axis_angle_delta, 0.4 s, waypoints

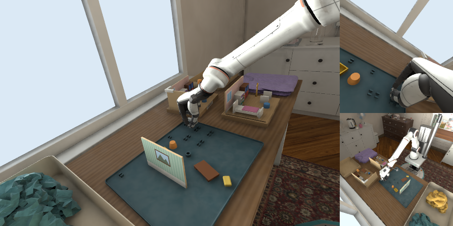R 747 -33 47, 6 -1 -100, 98 -21 6, 0, tips 21 52 177, 23 81 178, 9 62 91, -14 59 81, -31 59 73. Base. Camera 337 532 486, 60 -65 -47, -78 -61 -14

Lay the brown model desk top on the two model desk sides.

position: -7.2 1.3 2.2; rotation: -0.01 0.02 1.00 10.5; gripper: 0.0; thumb: 0.1 1.3 -0.4; index: 0.2 -1.2 -0.4; middle: 0.0 0.2 -0.1; ring: -0.1 0.2 -0.1; little: 0.1 0.0 0.0
base: 0.0 0.0 0.0
